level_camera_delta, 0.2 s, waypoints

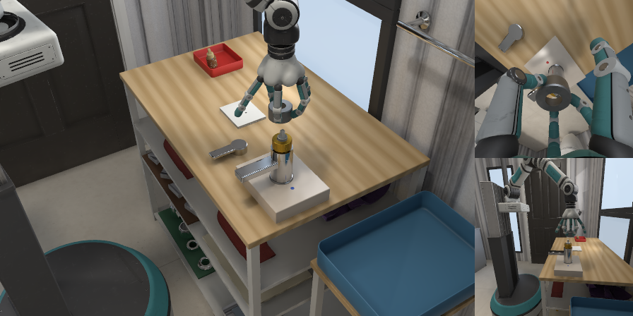R 73 706 1000, 0 100 1, 42 0 -91, 51, tips 0 -32 145, 89 -29 145, 19 27 145, -20 28 146, -96 -31 142. Base. Camera 937, -3 65 76, 100 4 0

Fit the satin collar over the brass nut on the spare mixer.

R503497473499496500485t500534480i500500500m481474483r519471481l500500500 B500500500
